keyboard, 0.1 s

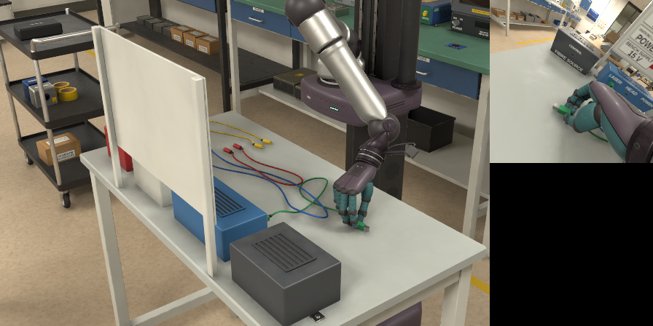R 226 809 1290, -4 98 -22, -74 -17 -65, 7, tips 15 35 124, 24 58 125, 6 56 125, -10 40 65, -21 40 58. Base. Camera 825, -2 45 89, 100 5 0

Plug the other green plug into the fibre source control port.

> x7 ring 0 0 -1 little 1 0 -1
